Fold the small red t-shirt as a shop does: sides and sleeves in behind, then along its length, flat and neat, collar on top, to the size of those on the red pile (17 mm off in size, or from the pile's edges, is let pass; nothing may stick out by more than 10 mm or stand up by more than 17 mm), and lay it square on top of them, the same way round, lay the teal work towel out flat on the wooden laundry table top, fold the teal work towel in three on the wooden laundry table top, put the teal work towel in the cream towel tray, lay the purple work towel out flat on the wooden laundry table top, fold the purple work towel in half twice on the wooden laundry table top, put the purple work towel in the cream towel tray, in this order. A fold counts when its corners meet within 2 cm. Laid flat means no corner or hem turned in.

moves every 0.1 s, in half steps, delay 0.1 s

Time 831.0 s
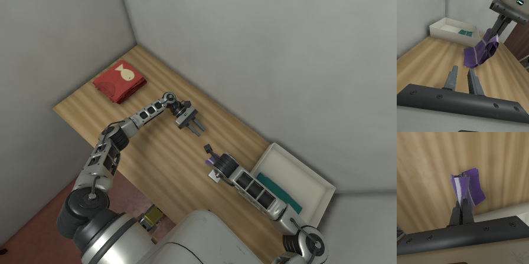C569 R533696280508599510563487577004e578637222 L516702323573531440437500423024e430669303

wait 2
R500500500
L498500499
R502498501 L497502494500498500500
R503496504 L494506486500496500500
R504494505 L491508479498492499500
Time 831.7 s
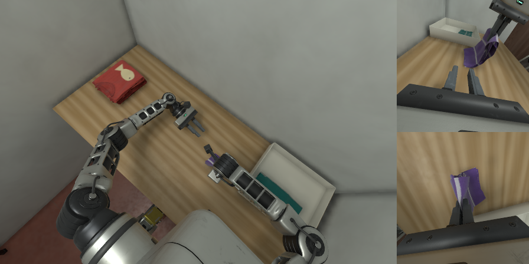C569 R533696280508599510563487577004e578637222 L516703322574531440437500422024e429669302

R503494504 L488510476498490499500
R504494505 L485512472501490498500
R503494506 L485512469501490498500
R503494506 L484512467498488499500
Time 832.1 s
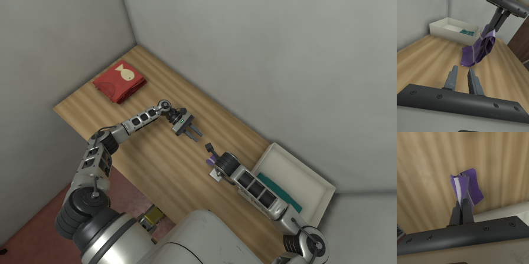C569 R534695281508599510563487577004e578636222 L514705317578531445442500418024e420672298

R505492507 L483514464498488499500
R505492507 L483514464500488500500
R505492507 L483514464501488498500
R505490507 L483516464499486497500
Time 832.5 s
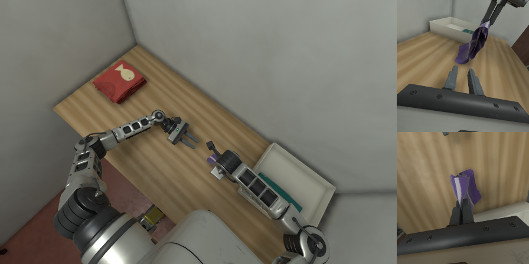C569 R535693283508599510563488577004e578635223 L510708308583530453451500413024e410672293

R506490505 L482516466498486499500
R506492505 L484514467498488499500
R505494507 L485512467499490497500
R505494507 L486512470499490497500
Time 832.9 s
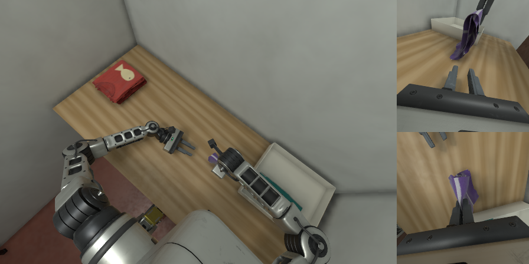C569 R536691284508599510563487577004e578634223 L506711301588529461460500408024e401672287

R504494505 L486510475498490499500
R503494504 L489508478500492500500
R503496504 L492506485500494500500
L496504491
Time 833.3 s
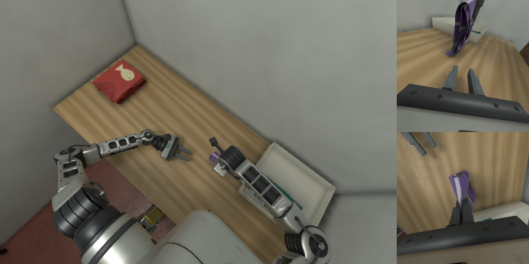C569 R537690285508599510563487577004e578633223 L503713296590528467466500406024e395672282

hold
L501500498
hold
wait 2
R497504494501500498500
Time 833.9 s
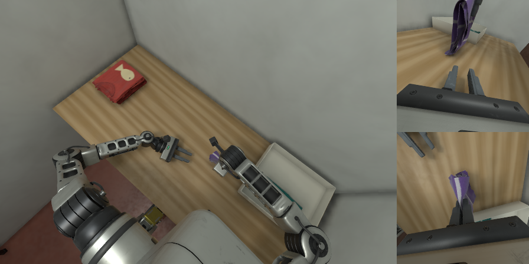C569 R537690285508599510563487577004e578633223 L503714295590528468467500406024e394672280

R492508489
R490512485504500497500
R488512485
R484514483504500497500
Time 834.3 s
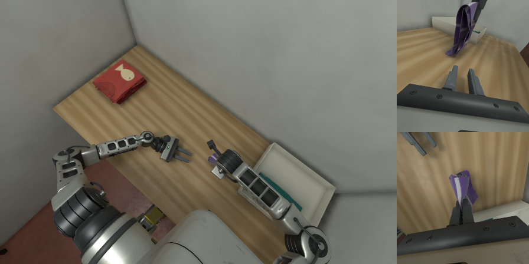C569 R536691283509599511563486576004e578634223 L503714295590528468467500406024e394672281

R482518482504500497500
R483520480504500497500
R484520478504500497500
R483522477
